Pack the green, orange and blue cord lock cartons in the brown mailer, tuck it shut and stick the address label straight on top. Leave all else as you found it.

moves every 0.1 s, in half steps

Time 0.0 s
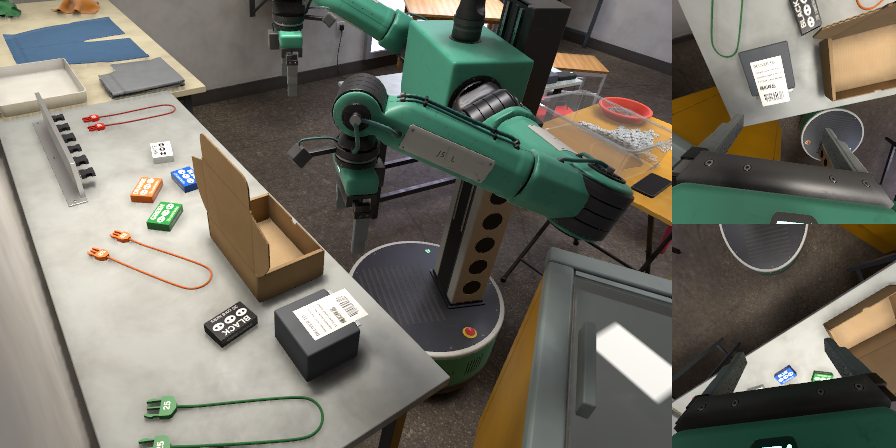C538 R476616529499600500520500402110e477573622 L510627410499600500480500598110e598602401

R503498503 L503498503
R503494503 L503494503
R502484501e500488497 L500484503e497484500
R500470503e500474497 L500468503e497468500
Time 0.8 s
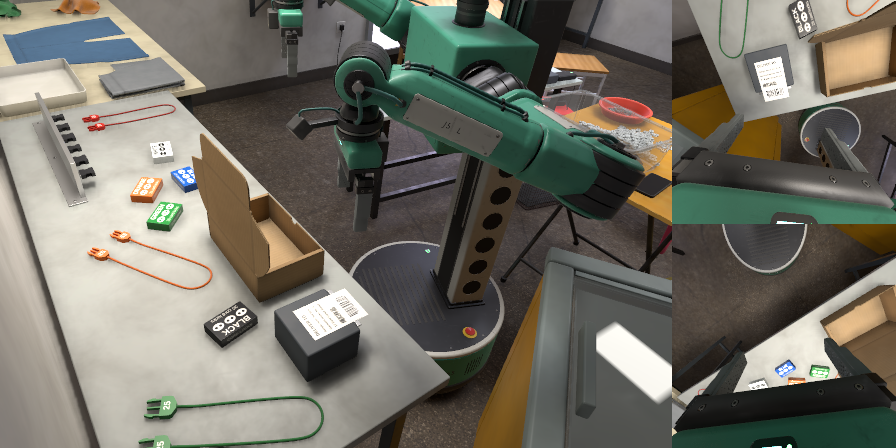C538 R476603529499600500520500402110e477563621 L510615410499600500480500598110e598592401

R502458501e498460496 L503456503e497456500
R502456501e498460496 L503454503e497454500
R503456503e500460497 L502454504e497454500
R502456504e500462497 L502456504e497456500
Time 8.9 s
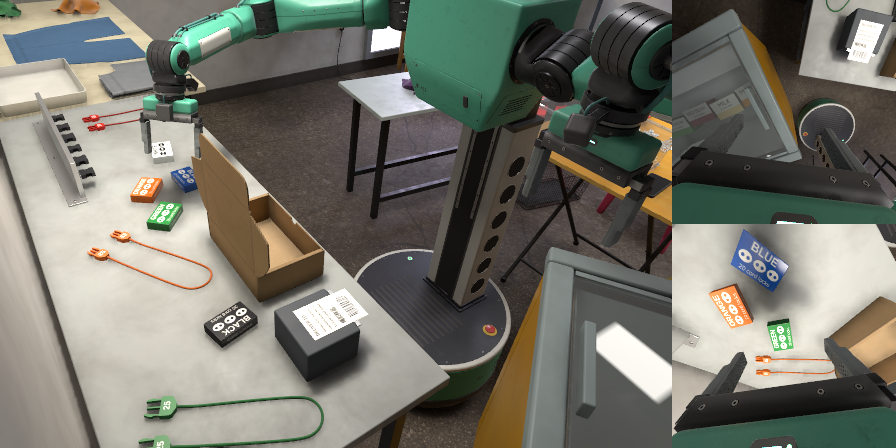C538 R409651502497597474599500489110e451598601 L577592377499600499445500583110e663567402

R502500504
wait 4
R502496504
hold
hold
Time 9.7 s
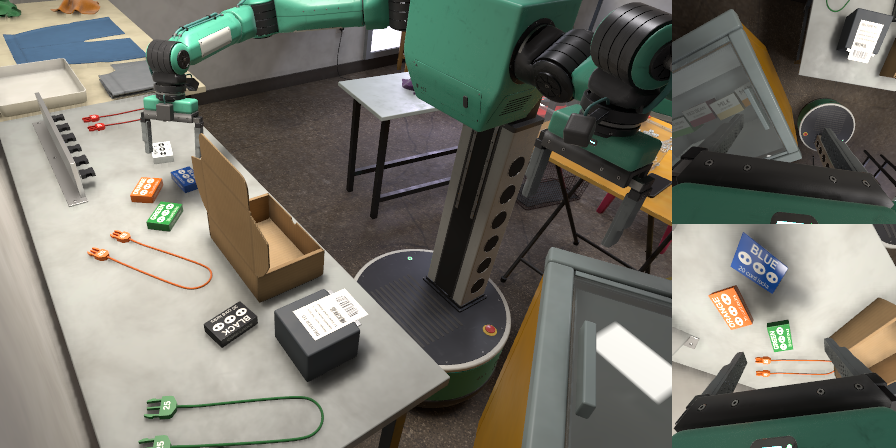C538 R409651502497597474599500489110e451598601 L577592377499600499445500583110e663567402

hold
R499508492500500500477
R495518478
R489534460
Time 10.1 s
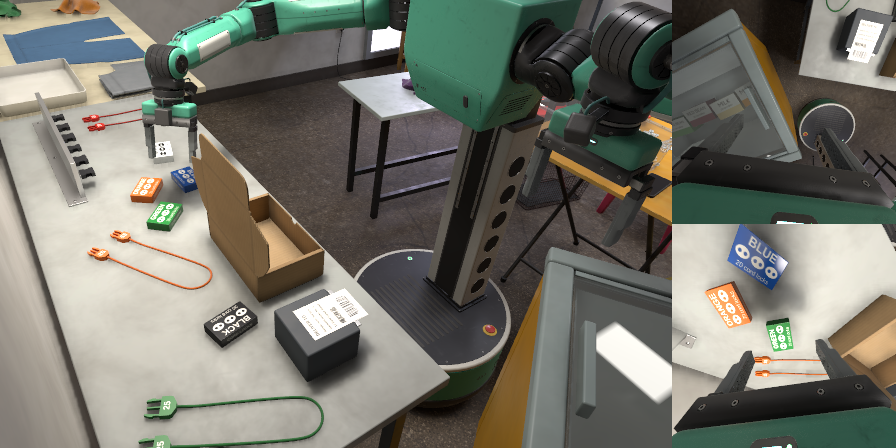C538 R409653500497597474599500489087e451598599 L578592377499600499444500583110e663567402

R485546446
R485552440
R484550442
R488538456
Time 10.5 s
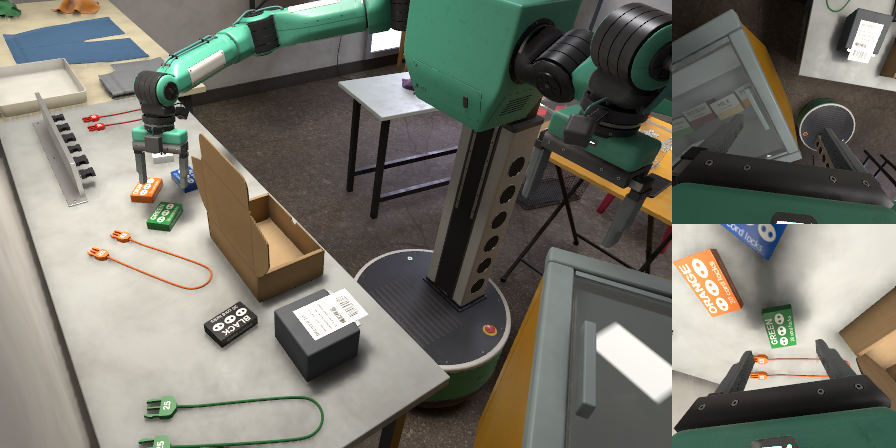C538 R405663488498597475599499489087e452603584 L577592376500600499445500583110e663567402

R492526470499502502500
R495510488
R498502499
hold
hold
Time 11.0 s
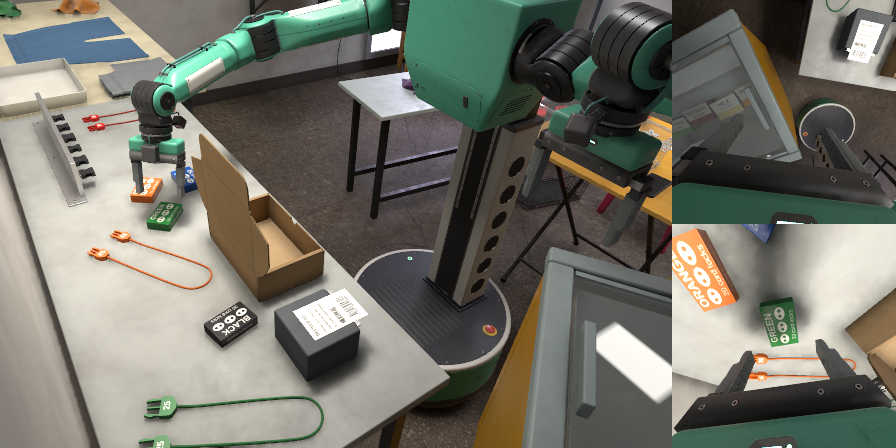C538 R404667484497597474599500488087e453605578 L577592377499600499445500583110e663567402

R500508503
R500520503
R499538504
R497550503
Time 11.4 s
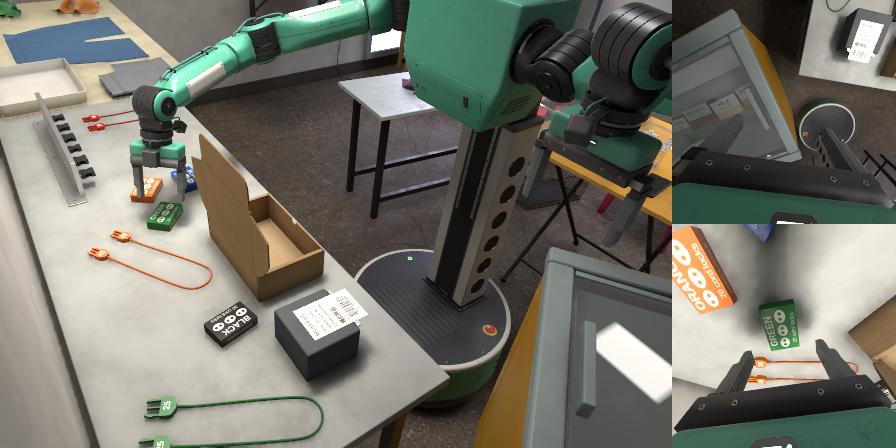C538 R404670483497597474599500488087e454607578 L578592377499600499445500583110e663567402

R499556504
R499548504
R502540504
R500530503
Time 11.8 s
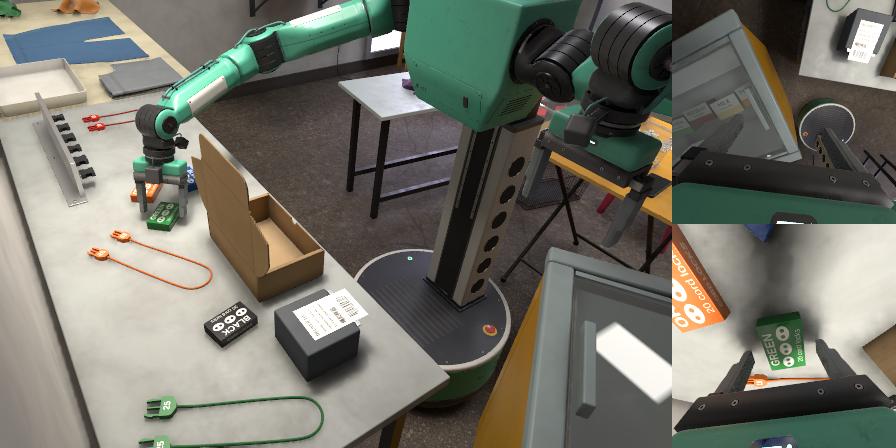C538 R403682484497597474599500488087e456612575 L577592377499600499445500583110e663567402

R500520503
R500510503
hold
hold
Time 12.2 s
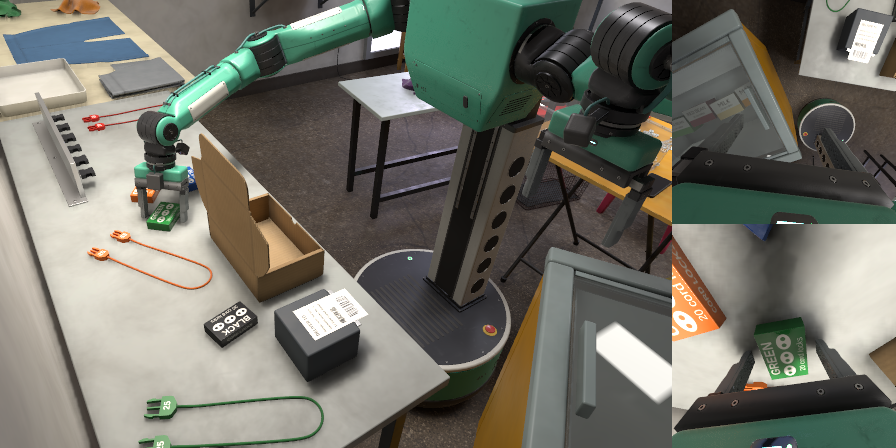C538 R403685484497597474599500488087e456614574 L577592377499600499445500583110e663567402

R500498503500500500465
hold
hold
hold
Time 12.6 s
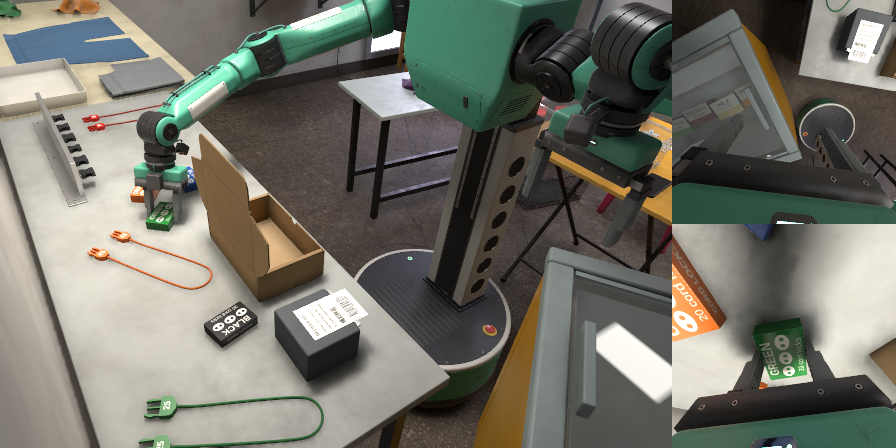C538 R403685484497597474599500488054e456614574 L577592377499600499445500583110e663567402

hold
hold
R503488503500502500500e497490497
R503476503
R500452503500506500500
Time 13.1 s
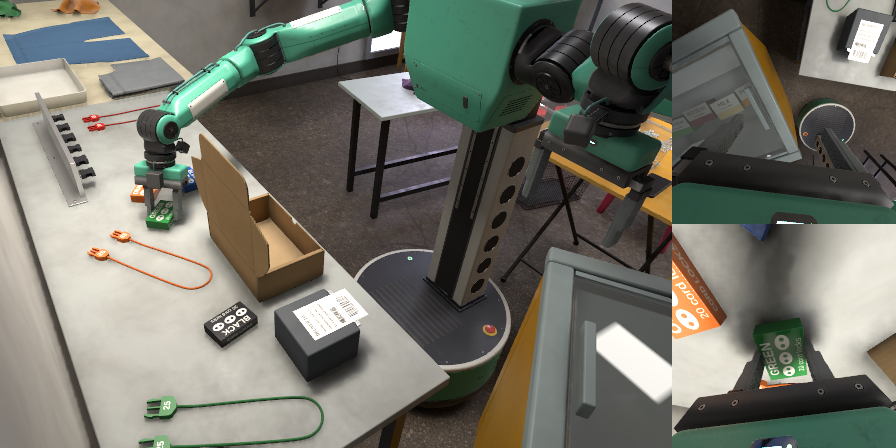C538 R403683484497597474599500487054e456612575 L577592377500600499445500583110e663567402

R500432506500512500500
R499412510500520500500
R502408523500524500500
R506418546500526500500e484460557
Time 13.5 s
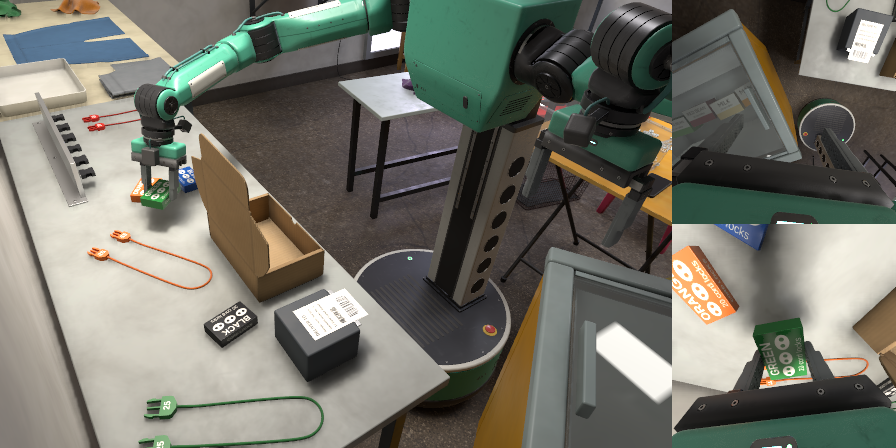C538 R403667486493597475597500475054e453605581 L577592377499600499445500583110e663567402

R516436568500524500500
R540456565500524500500
R564472546498526499500
R591488519500526497500
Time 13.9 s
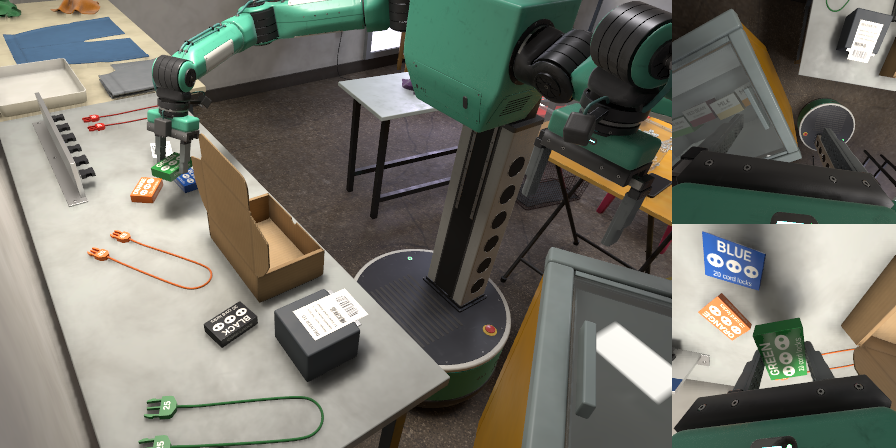C538 R409658496489596476592501460054e451601597 L577592377500600499445500583110e663567402

R608496502501524498500
R617500491501524498500e500502506
R614502489500526500500e500500494
R604502475500526500500
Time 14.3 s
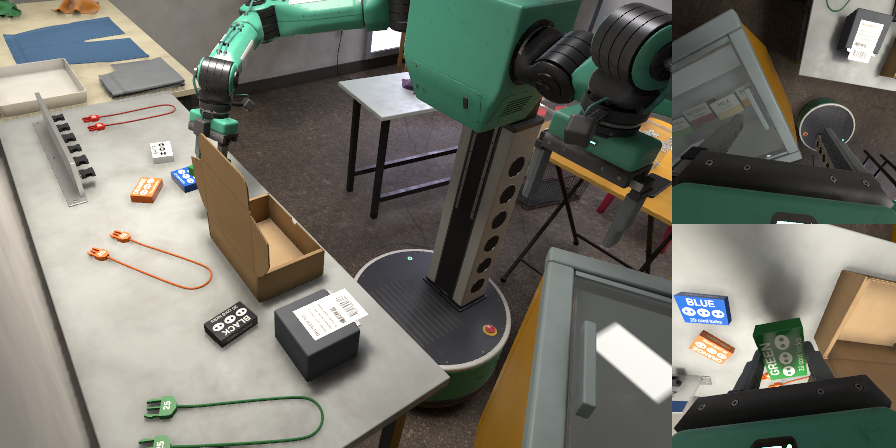C538 R433657496484596479581500441054e451601601 L578592377500600499444500583110e663567402

R593504458501526498500
R575508432501524498500
R562512414501524498500
R554512404498524499500
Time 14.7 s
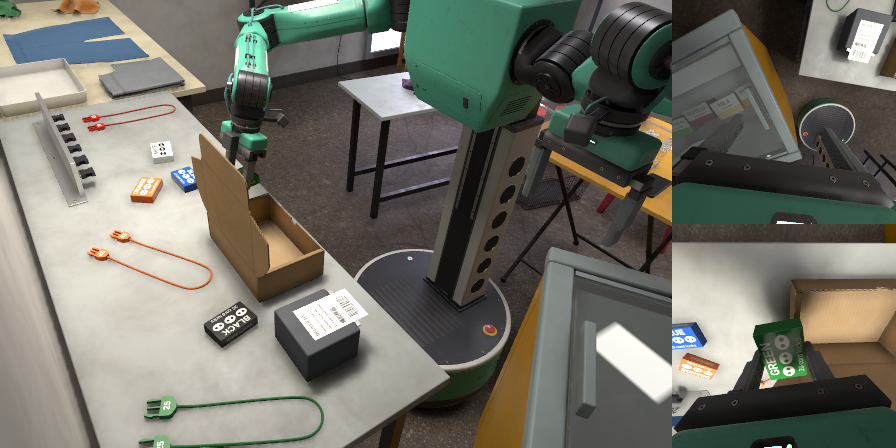C538 R450659483481597483569501428054e452604586 L577592377500600499445500583110e663567402

R551510407498524499500e519510393
R541506430500520500500
R527502452499514502500
R514502478
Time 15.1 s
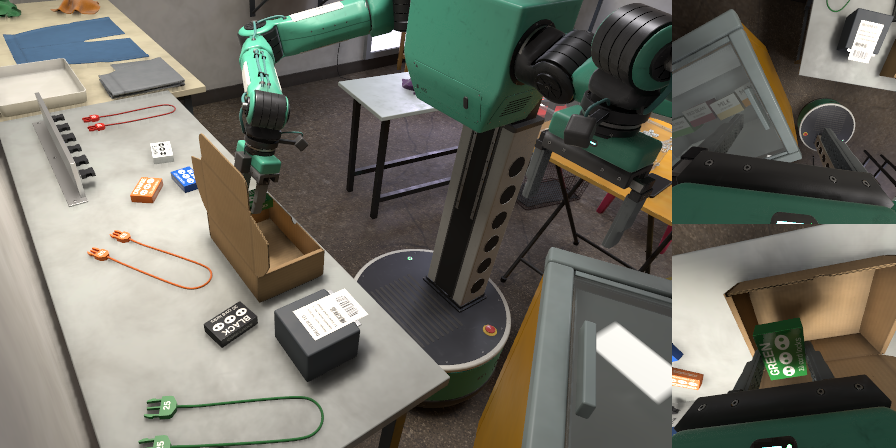C538 R458660468479597485559500419054e456606568 L578592376499600499445500583110e663567402

hold
hold
hold
R499512504 L488500508499506502460
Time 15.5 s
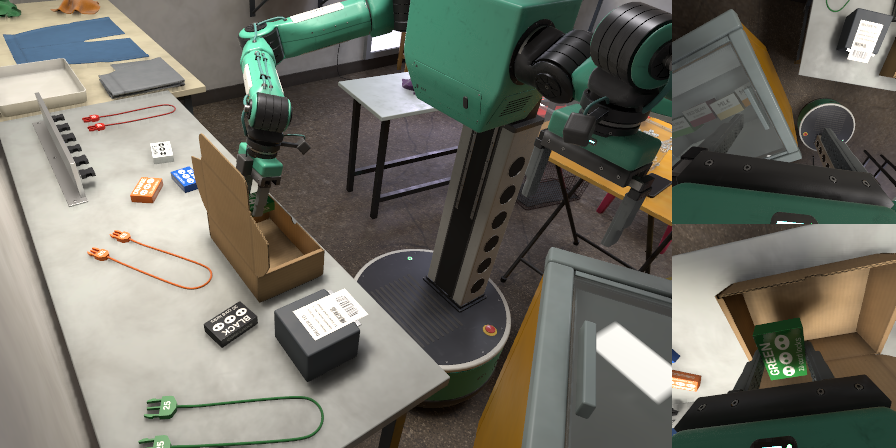C538 R459661466479597485557500418054e456606567 L577592377499600499445500583110e663567402

R497528503 L470504514499514502460e482490493
R495552503 L444510523497526503460
R495566503 L426514529498534506470
R496572505 L418514533496538507500
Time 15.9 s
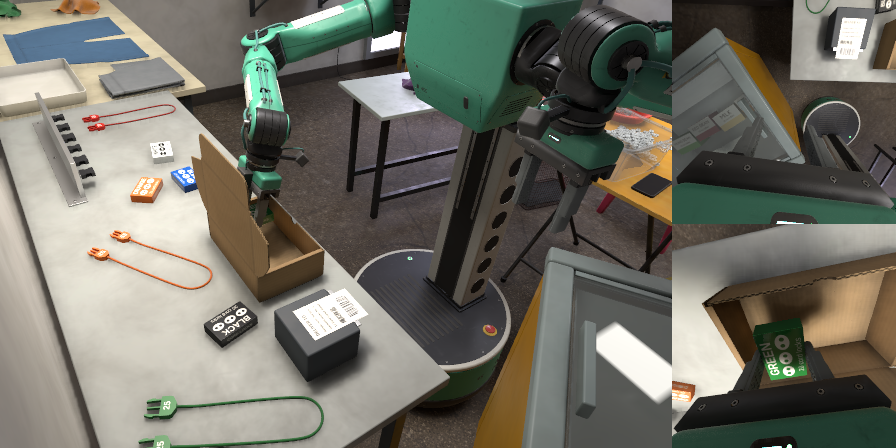C538 R458671466479597485558500418054e457611567 L567594380497600498459500591050e657563400

R499566504e511528493 L416512534496538507500
R502552504 L416512534496540507500
R500534503 L416514534498540509500
R500520503 L416516534498540509500e435466493
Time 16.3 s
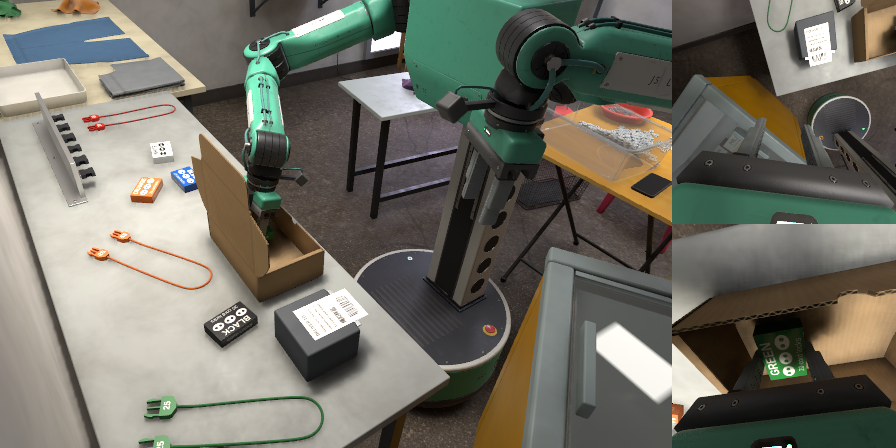C538 R458682466479597485558500418054e459616567 L549598387492600498487501599050e646556398

R500510503500500500512 L414514535496540507500
L414512535496540507500
R502500501 L415514536498538506500
L416516534498538509500e424482497
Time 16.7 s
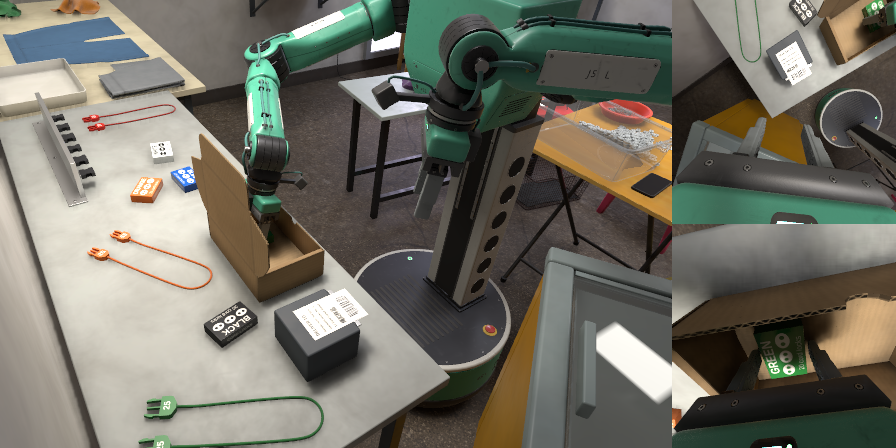C538 R458684466479597485558500418066e459617566 L533601393487599499512503599050e632550396

R502496501 L416516534498540509500
R500486503 L416514534496540507500
R502472504 L415514536496540507500
R503446505 L415514536496540507500
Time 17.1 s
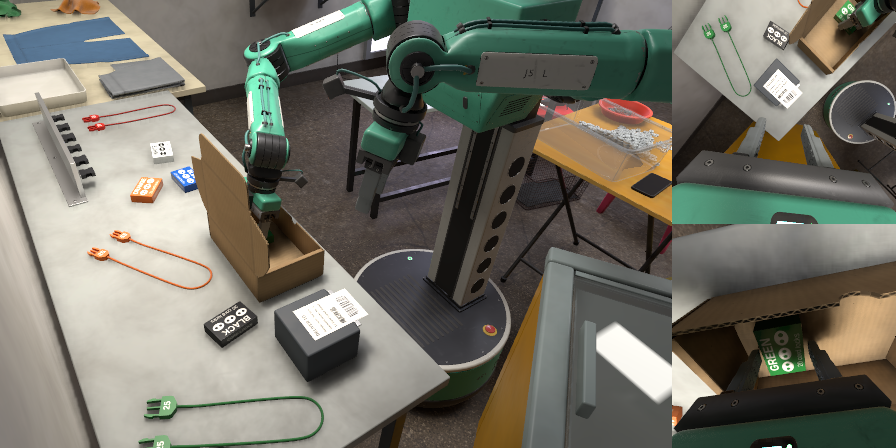C538 R458682466479597485558500418066e459616567 L513605400482598502543506590050e616548396

R504426508500500500540 L417514537496538507500e421500507
R500416516500498500540 L418514536498538509500e419500510
R493424530500498500538 L418514536498540509500
R469450552500498500500 L418514536496540507500
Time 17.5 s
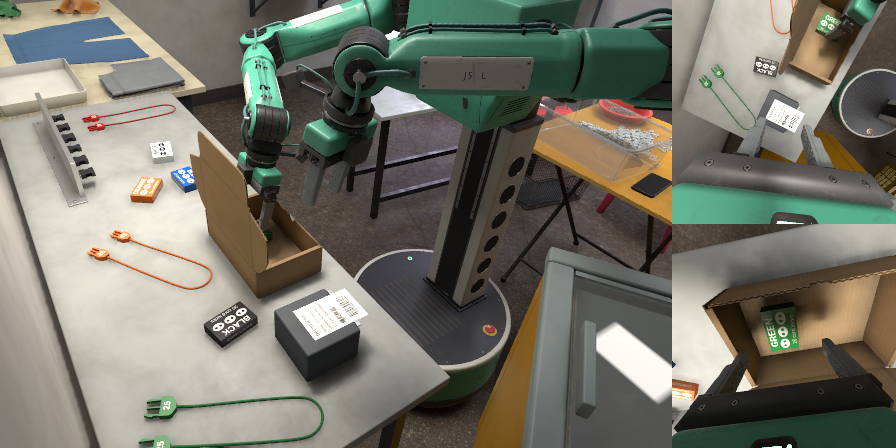C538 R458666469479597485558500419110e456609570 L495609407478597506566510574050e601549398

R444476570500498500500e481480570 L421512535496536507500
R428496583e484488578 L437510528498528506500
R425502586500498500500e489490582 L458506519499520504500
R428504586500496500500e493494583 L481502510
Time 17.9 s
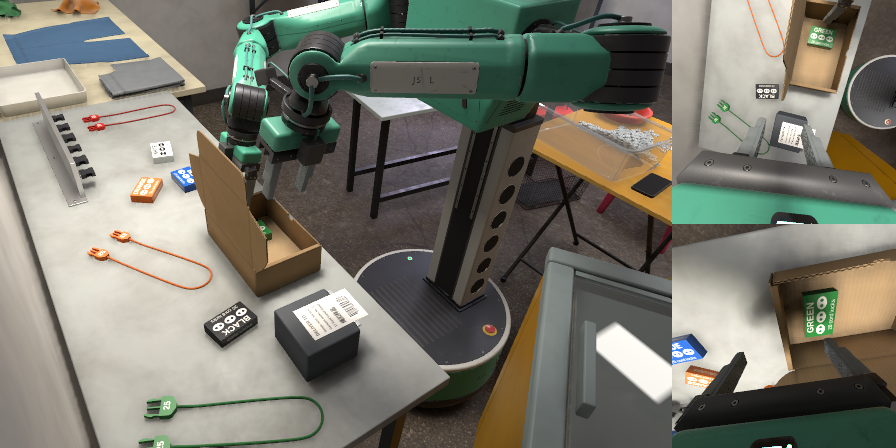C538 R446664483479597484559500419110e452606587 L483611412477597509579514559050e588551400

R428504586e497494578
R425504586500498500500e500492575 L504498501499500502500
R422504586500498500500 L503496500
R422504586500498500500
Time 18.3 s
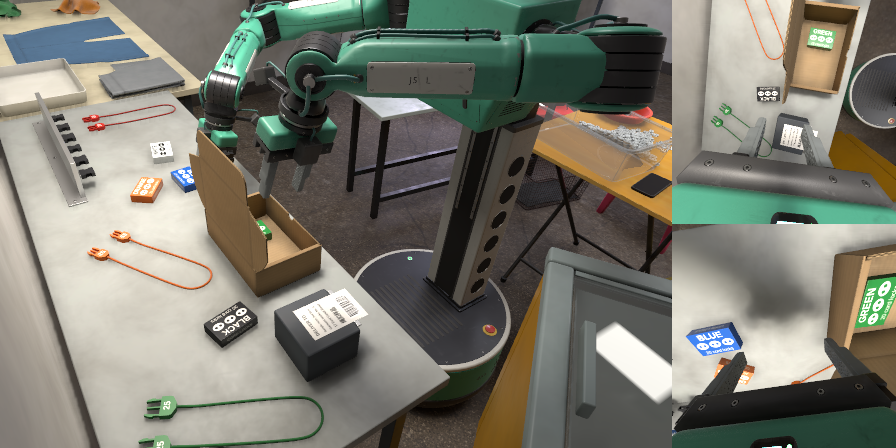C538 R428665503479597484561500421110e452604604 L481611413476597509581515557050e588552400

R425504586500498500500
R427502585500498500500
R432502578e508492546
R445502563e506490531
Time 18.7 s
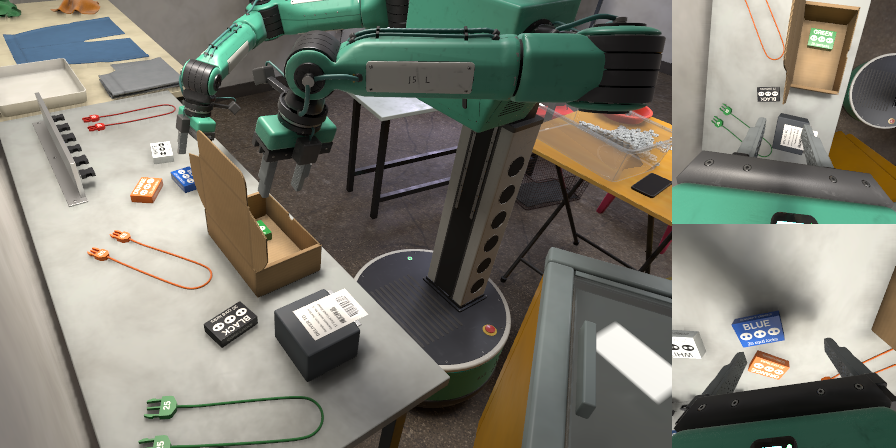C538 R412666520480597484562500422110e454603617 L481611413476597509581515557050e588551400

R462500542502498501500
R482500521
R495498506
hold
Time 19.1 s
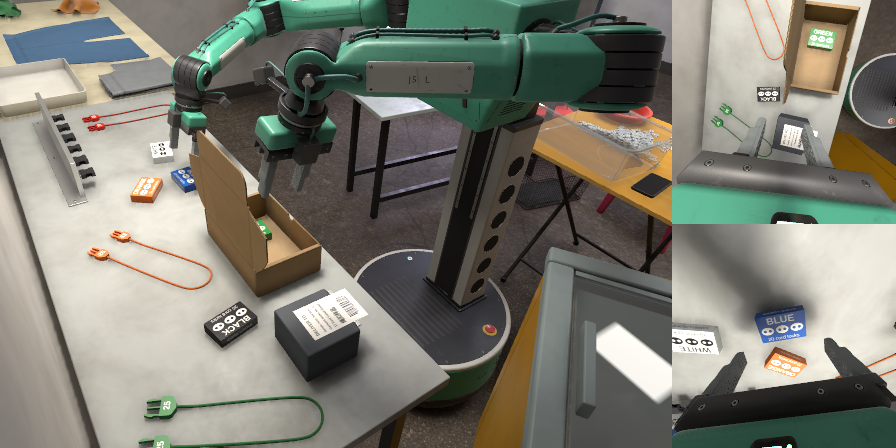C538 R407667526480597484563500422110e454602620 L481611413476597509581515557050e588551400

hold
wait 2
R503498500 L504498501
R504498498 L504496501
L504496501
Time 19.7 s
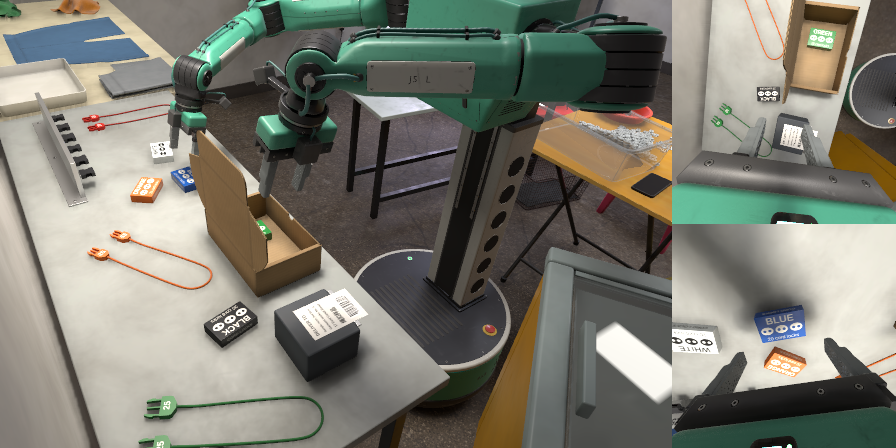C538 R407667525480597484563500422110e454602620 L481611413476597509581515557050e588551400

hold
hold
hold
R502508501
R502522501
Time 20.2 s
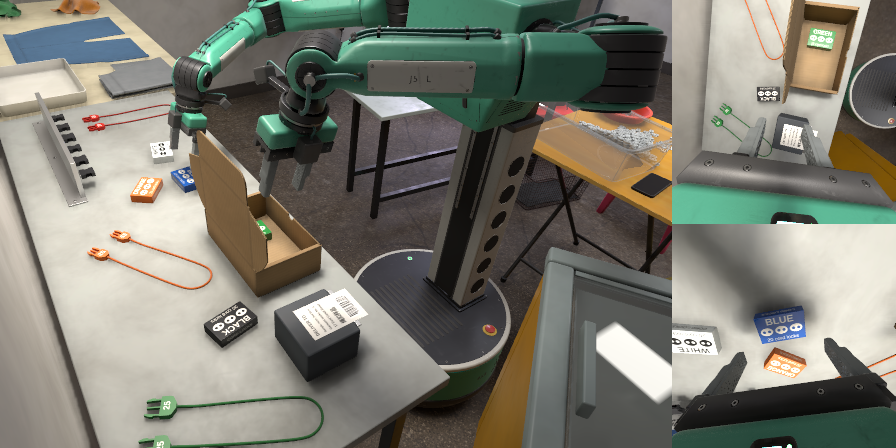C538 R407668525480597484563500422110e454602620 L481611413476597509581515557050e588551400

R500540500
R499550502
R499554502
R499550502
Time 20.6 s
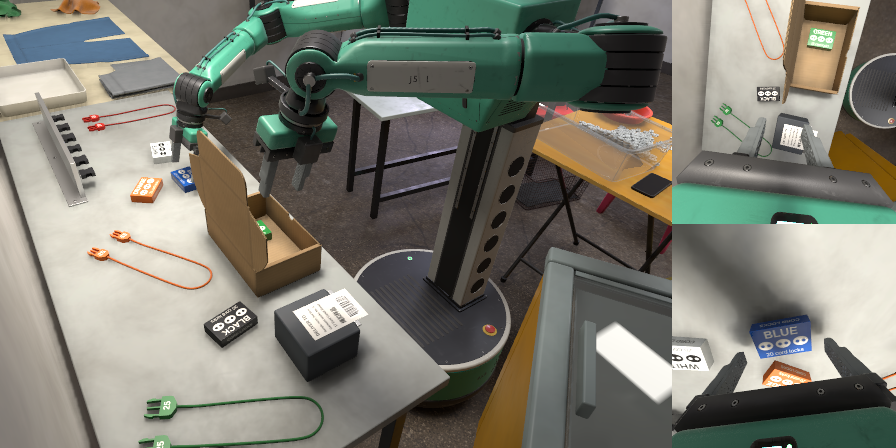C538 R406677525480597484563500422110e455606618 L481611413476597509581515557050e588551400

R502540501
R502530501
R503520500
R503510500
